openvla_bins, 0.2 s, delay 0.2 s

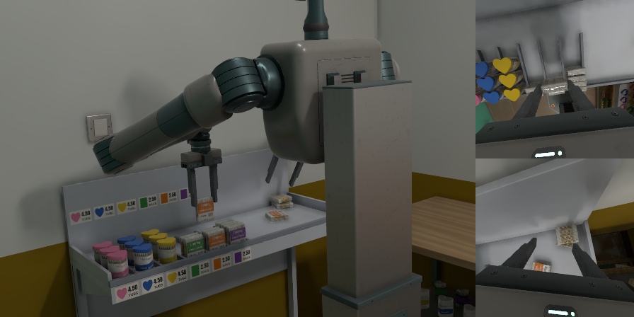R 169 91 2215, -29 85 43, 93 14 35, 94. L -109 138 1807, 5 98 18, 81 -15 57, 66. Base. Camera 630, -5 -98 -19

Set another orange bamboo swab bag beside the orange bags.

130 128 132 136 120 118 187 128 128 128 128 128 128 126 128 128 128
